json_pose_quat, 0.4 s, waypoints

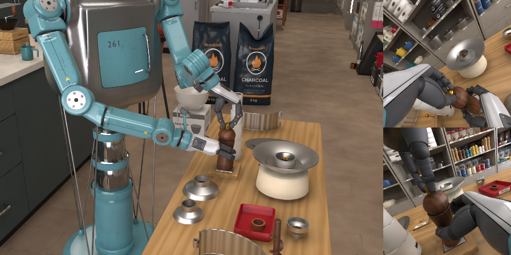R 492 134 862, 2 87 -49, 100 -1 2, 38, tips 15 21 124, 21 72 125, 4 74 125. L 492 136 958, 0 1 -100, -61 -79 0, 10, tips 16 -34 124, 24 -60 125, 6 -59 124. Base. Camera 1386 -862 1490, -67 63 -38, 68 73 2
{"right": {"position": [0.492, 0.134, 0.862], "rotation": [0.348, -0.612, -0.609, -0.365], "gripper": 0.038, "thumb": [0.015, 0.021, 0.124], "index": [0.021, 0.072, 0.125], "middle": [0.004, 0.074, 0.125]}, "left": {"position": [0.492, 0.136, 0.958], "rotation": [0.002, -0.947, 0.323, 0.001], "gripper": 0.010, "thumb": [0.016, -0.034, 0.124], "index": [0.024, -0.060, 0.125], "middle": [0.006, -0.059, 0.124]}, "base": [0.000, 0.000, 0.000]}

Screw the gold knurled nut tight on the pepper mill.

{"right": {"gripper": 0.023, "thumb": [0.016, 0.040, 0.120], "index": [0.021, 0.061, 0.123], "middle": [0.004, 0.066, 0.123]}, "left": {"position": [0.493, 0.136, 0.958], "rotation": [0.001, -0.753, 0.659, 0.000], "gripper": 0.000, "thumb": [0.017, -0.051, 0.118], "index": [0.022, -0.050, 0.122], "middle": [0.006, -0.052, 0.121]}}
